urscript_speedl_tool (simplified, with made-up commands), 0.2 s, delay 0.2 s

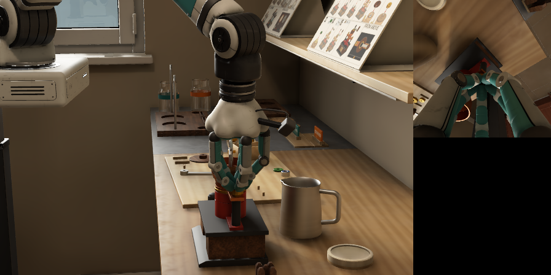R 49 333 1118, 0 99 11, -100 -1 3, 8, tips 0 -13 147, 11 -5 147, 8 10 147, -7 8 146, -13 -4 147. Base. Camera 488, 0 22 97, 100 1 0

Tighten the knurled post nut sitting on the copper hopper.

speedl(in_tool([-0.006, -0.002, -0.034, -0.04, -0.20, 0.06]), a=5)
rq_move(218)
set_thumb([0.000, -0.029, 0.002])
set_index([0.032, -0.001, 0.001])
set_middle([0.019, 0.025, 0.000])
set_ring([-0.020, 0.026, 0.000])
set_little([-0.023, -0.004, 0.003])
set_base([0.000, 0.000, 0.00])
